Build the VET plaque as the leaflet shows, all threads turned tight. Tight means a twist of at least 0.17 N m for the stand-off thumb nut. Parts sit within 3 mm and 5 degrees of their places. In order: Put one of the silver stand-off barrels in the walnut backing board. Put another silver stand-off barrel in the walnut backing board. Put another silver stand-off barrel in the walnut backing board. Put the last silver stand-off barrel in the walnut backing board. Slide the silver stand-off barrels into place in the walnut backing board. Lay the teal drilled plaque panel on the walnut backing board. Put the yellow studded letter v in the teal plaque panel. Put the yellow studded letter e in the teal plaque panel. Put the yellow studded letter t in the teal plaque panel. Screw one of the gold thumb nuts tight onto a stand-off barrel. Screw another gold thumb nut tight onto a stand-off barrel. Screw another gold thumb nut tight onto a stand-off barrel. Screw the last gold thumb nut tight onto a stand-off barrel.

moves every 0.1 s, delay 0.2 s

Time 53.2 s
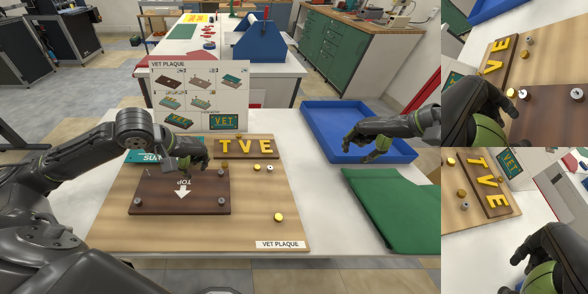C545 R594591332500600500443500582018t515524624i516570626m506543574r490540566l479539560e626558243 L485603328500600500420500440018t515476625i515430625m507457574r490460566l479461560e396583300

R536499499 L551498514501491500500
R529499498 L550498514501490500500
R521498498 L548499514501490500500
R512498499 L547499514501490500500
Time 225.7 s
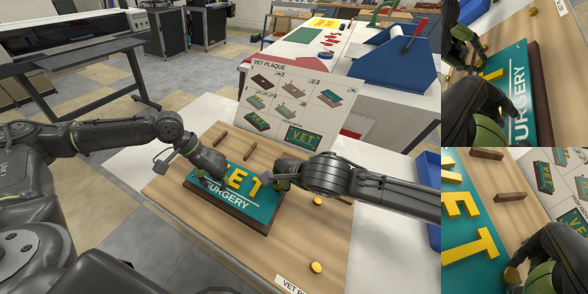C544 R546615329499600500496500600007t506532623i517562625m507545563r490542556l478542551e615561268 L498613330502600501402501522019t515476624i515428625m506457574r490460566l479461559e403563319

R502498501501503500500t516539480
R502498501500514500500
R502498501500524500500t517540480i507462479
R502498501500518499500e490500511 Li500493500
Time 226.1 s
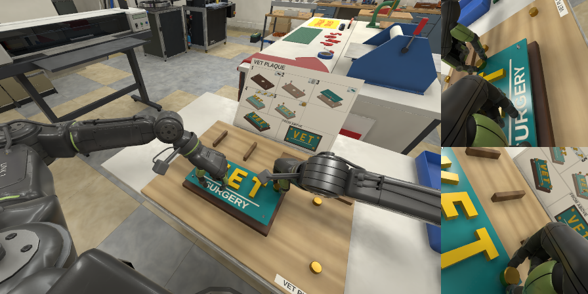C544 R546615329499600500499500600007t507532623i517562625m507545563r490543556l478542551e615561268 L498613330502600501402502522021t515479624i515429626m506457574r490460566l479461559e402563318

Lt500504501
Rt517540479
Lt499503501
Li499495501
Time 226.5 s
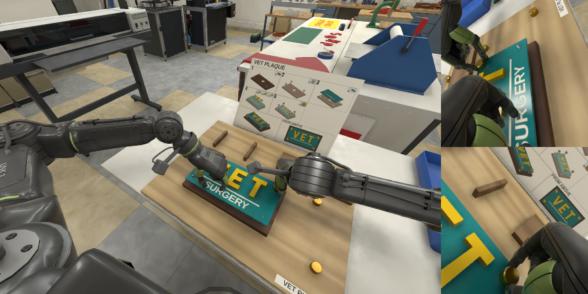C544 R546615329500600500522500598007t508532623i517562625m507545563r490543556l478542551e611562272 L498613330502600501402502522023t515480624i515428626m506457574r490460566l479461559e403563318

R501498500500502500500 Lt499502501i499496501
R500498500500512500500
R500498501500521500500t516541478i507462479 Lt500501501
R500498501500516500500 Li500496500
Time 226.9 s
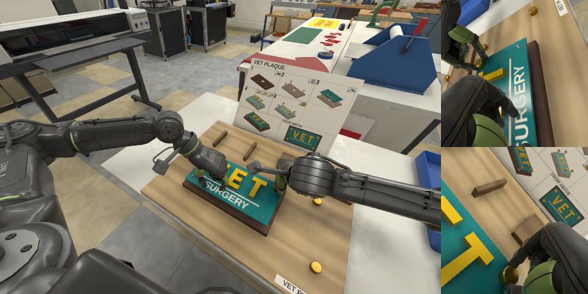C544 R546615329500600500523500597008t510531624i517562625m507545563r490543556l478542551e611562272 L498613330501600501402501522023t515480625i515428626m506457574r490460566l479461559e403563319

Lt500499500i500497500
Rt517541478
hold
Rt514532486i504470486 Lt500499500i500499501
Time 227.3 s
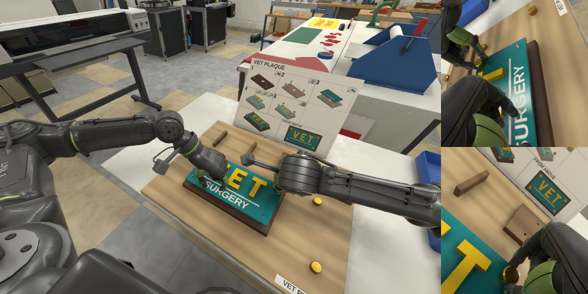C544 R546615329500600500542500591008t510531624i517562625m507545563r490543556l478542551e607564276 L498613330500600501402500522023t515479625i515427625m506457574r490460566l479461559e403563319

R500498501500501500500t505512497i501489497 Lt500498500
Rt500499500i500501500
Rt499497500i499503500 Lt500497500i500499501
Rt501496500i500505500 Lt500496499
Rt504490500i499511500m500499505r500498503l501498502
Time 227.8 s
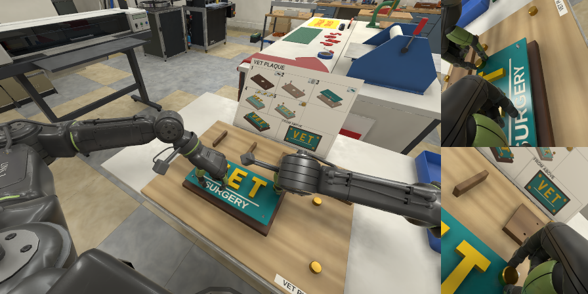C544 R546614329500600500542500591010t509529624i517563625m507545563r490543556l478542551e606564276 L498613330501600501402501522023t515480625i515428626m506457574r490460566l479461559e402563319

Rt506491500i499508500m500498507r500499503l501497503 Lt500495499i501500500
Rt505495500i499503500m500498507r500498507l500498505
Rt502500500i499499500m499500506 Lt500494500i500501500
Rt501502500m499500505r500500504l500500502
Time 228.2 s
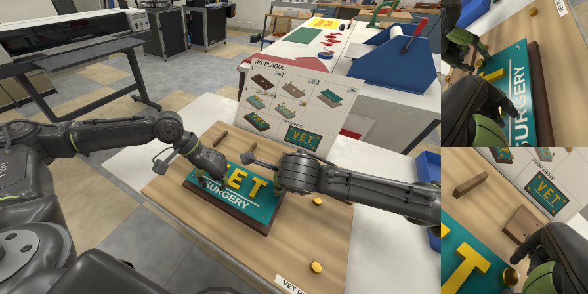C544 R546614329500600500542500591023t512520624i516573625m507544567r490542558l479540553e606563276 L498613330502600501402502522023t515480624i515428626m506457574r490460566l479461559e402563318

Rr500500502l501500502 Lt500494500i500502500
Rr500500502 Lt500493500
R500497500 Li500503500
R501487500r500500502l500500502e501490501
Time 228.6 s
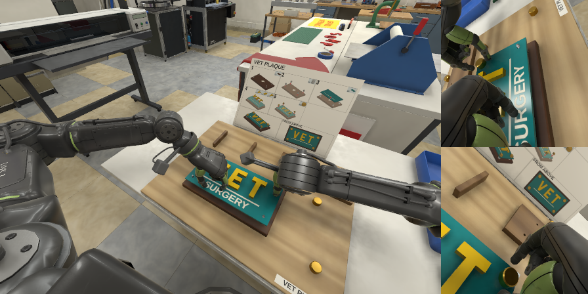C544 R546614329500600500542500591022t515521624i515572625m506543573r490541564l478539557e606564276 L498613330501600501402501522023t515479625i515427626m506457574r490460566l479461559e402563319

R502477501500499500500e503485500 Lt501493499i501504500
R509475507500495500500e508484495 Lt501492499
R517478513500490500500 Li501505500
R521487516500486500500
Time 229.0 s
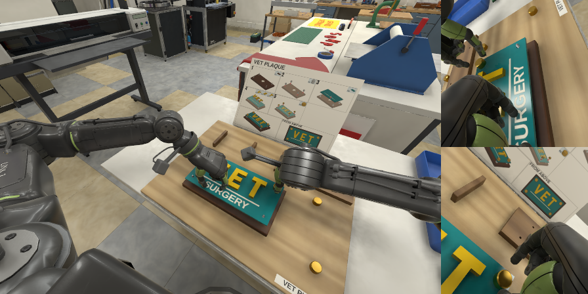C544 R546609329500600500542500591022t515521624i515572625m506543574r490541566l479539559e607560276 L498613330501600501402500522022t515479625i515427626m506457574r490460566l479461559e403563319

R522495517500484500500 Lt501491498
R522499517500482500500 Li501505499
R522500517500482500500
R521500517500482500500 Li501505499
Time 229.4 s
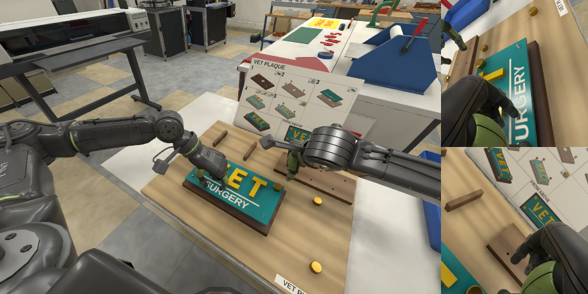C544 R554603336500600500523500597022t515521624i515572625m506543574r490541566l478539559e613556270 L498613330501600501402501522019t515476624i515428626m506457574r490460566l479461559e403563319

R521500517500482500500
R522499517500481500500 Lt500494500
R521499516500481500500e504497495 Lt500495500
R521499517501482499500 Li500506500
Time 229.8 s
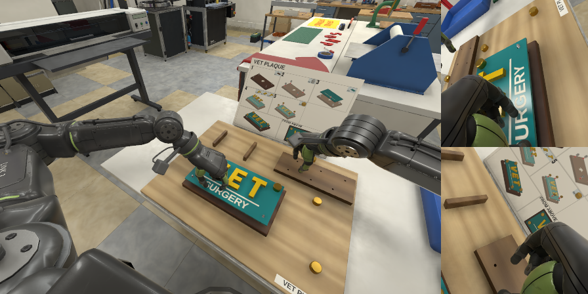C544 R563603343500600500496500600022t515521624i515572625m506543574r490541566l478539559e618557264 L498613330502600501402501522019t515476624i515428625m506457574r490460566l479461559e402563318

R521499517501482499500
R521500517500481500500 Li500506500
R521500517500481500500 Li501506500
R521500517500482499500 Lt501495500
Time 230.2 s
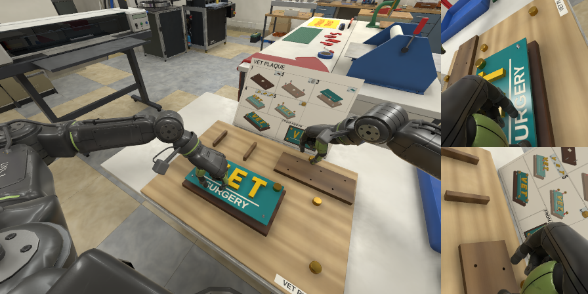C544 R572603351500600500469500595022t515521624i515572625m506543574r490541566l478539559e619556263 L498613330501600501402501522019t515476624i515429625m506457574r490460566l479461559e402563319

R520500517500482499500
R520501517501481500500
R520504516501482500500 Lt501496499
R518515515500486499500
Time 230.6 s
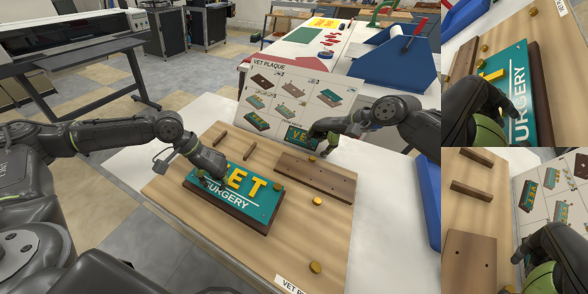C544 R582603358500600499444501583022t515521624i515572625m506543574r490541566l478539559e615559268 L498613330501600501402501522019t515477625i515429626m507457574r490460566l479461559e402563319

R514526512500491499500
R508528507
R504524502 Lt500495500
R501514500
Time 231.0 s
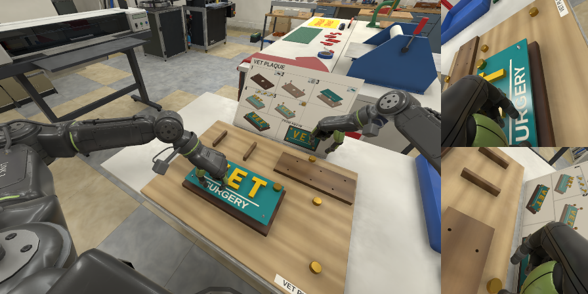C544 R589609365499600500428500569022t515521624i515572625m506543574r490541566l478539559e606562276 L498613330502600501402502522019t515477624i515430626m506457574r490460566l479461559e402563318

Li500505499
R500499500
hold
Li501504499
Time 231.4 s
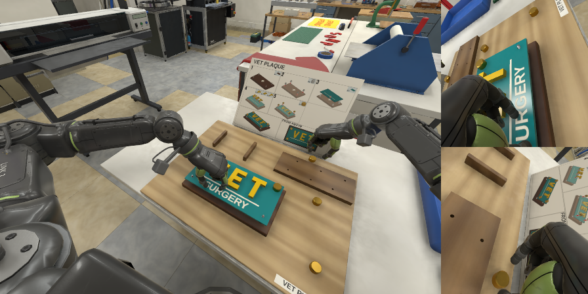C544 R590616365500600500427500569022t515521624i515572625m506543574r490541566l478539559e604565277 L498613330501600501402501522019t515477624i515430626m506457574r490460566l479461559e402563318

Lt500497499
Lt500497500
R499499501 Lt500498500i500502500
hold
hold
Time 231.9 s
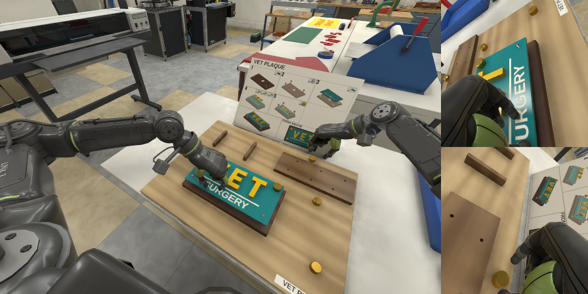C544 R590616365500600500427500569022t515521624i515572625m506543574r490541566l478539559e604565277 L498613330501600501402500522017t515476624i515431625m506457574r490460566l479461559e402563319

Lt500498500i500501500
hold
R500501500 Lt500499501i501500501
R500502501
R500503503500499500500
R500504503 Li500499501
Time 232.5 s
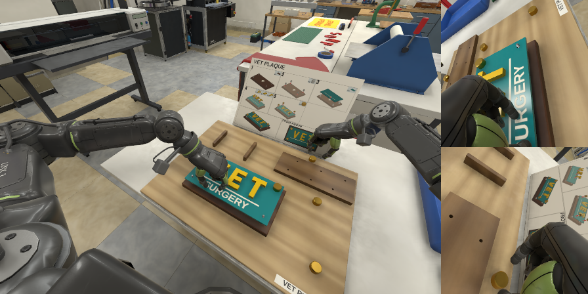C544 R590616366500600500427500569022t515521624i515572625m506543574r490541566l478539559e604565277 L498613330501600501402500522017t515476624i515431625m506457574r490460566l479461559e402563319

R500504503 Lt499500500
R500504502
R500504501 Lt499501500i499498501
R501505500
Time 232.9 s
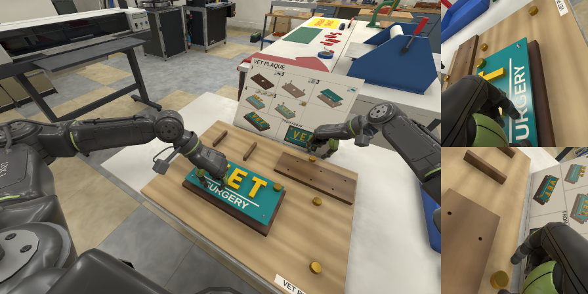C544 R590618367500600500427500568022t515521624i515572625m506543574r490541566l478539559e601566279 L498613330501600501402501522017t516476625i516431625m506457574r490460566l479461559e402563319

R500505500 Li499497500
R500504500 Li500496500
R500504500 Lt500501500i500495500
R500505500
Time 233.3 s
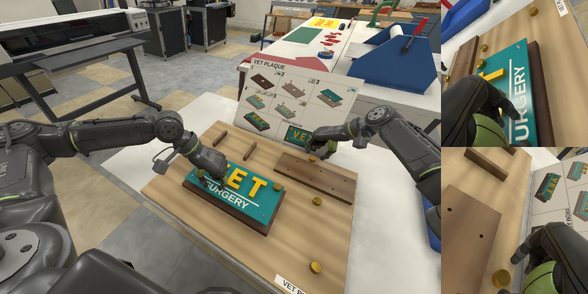C544 R590620367500600500427500568022t515521624i515572625m506543574r490541566l478539559e600567280 L498613330501600501402501522017t515476624i515432625m506457574r490460566l479461559e402563318

R500505500 Lt500502500i500496501
R500505500
R500505500 Lt499503501
R500505499 Li499495502
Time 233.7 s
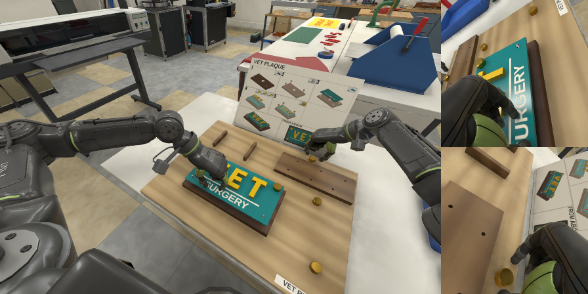C544 R590622367500600500427500568022t515521624i515572625m506543574r490541566l478539559e599568280 L498613330501600501402501522017t516476624i515431625m506457574r490460566l479461559e402563318

R500504499
R500504500 Lt499503501i499494501
R500503500 Lt499503501
R500499500 Li500493501
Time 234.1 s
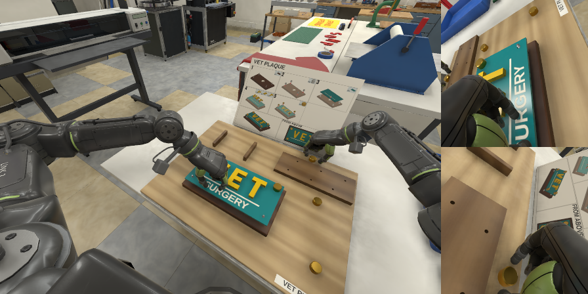C544 R590625367500600500427500568022t515521624i515572625m506543574r490541566l478539559e598569280 L498613330501600501402501522017t515476624i515431625m506457574r490460566l479461559e402563318

Lt499504501i500493501
Lt499505501
hold
Li499492501
Lt499506501
Ri500499500 Li499492502
Rt500504500i500495500
Lt499507501i499491502
Rt500504500i500495500
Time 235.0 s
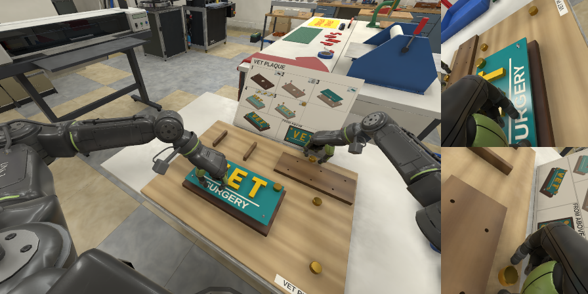C544 R590625367500600500427500568022t515521624i515572625m506543574r490541566l478539559e598569281 L498613330501600501402501522017t515476624i515431625m506457574r490460566l479461559e402563318

Rt500503500i500495500
Rt500503500i500495500 Li499489501
Rt500503500i500494500
Rt500503501i500494500
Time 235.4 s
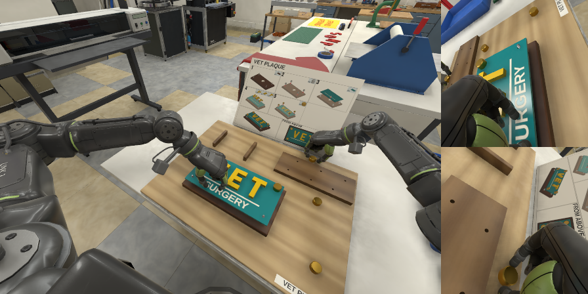C544 R590625367500600500427500568015t515525624i515567626m506543574r490541566l478539559e598569281 L498613330502600501402501522017t515476624i515431625m506457574r490460566l479461559e402563318

Rt500501500i500497499 Lt499508501i499489501
R500500499t500506498i501493497m500500499r500500498l500500499 Li499488501
Rt501511497i502489496m500500497r500500497l501500497
Rt501513496i502488496
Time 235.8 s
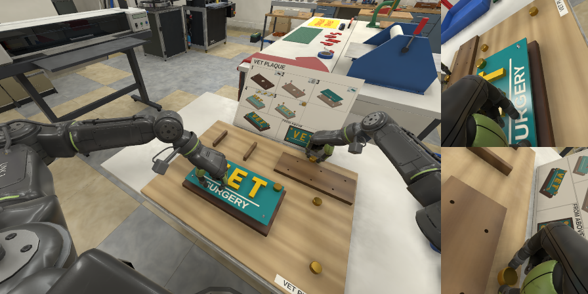C544 R590625368500600500427500568012t515526625i515563626m506543574r490541566l478539559e598569281 L498613330501600501402501522017t515476624i515431625m506457574r490460566l479461559e402563318

R500499500t501513497m500500497r500500497l501501497
Rm500500497r500500497l501501498 Lt498509502i499487502
Rm500500497r500500497l501501498
Rm500500497r500500497l500500498
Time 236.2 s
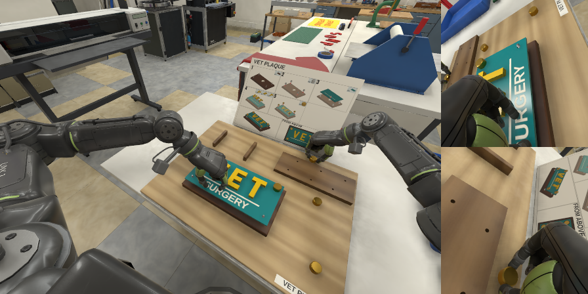C544 R590625367500600500427500568010t515528624i516562625m506543571r490541563l479539556e598569281 L498613330501600501402501522017t515476624i515431625m506457574r490460566l479461559e402563318

Li499487501
Rm500500497r500500497l500500498 Lt499510501
hold
Rm500500497r500501498l500501498 Li499489500
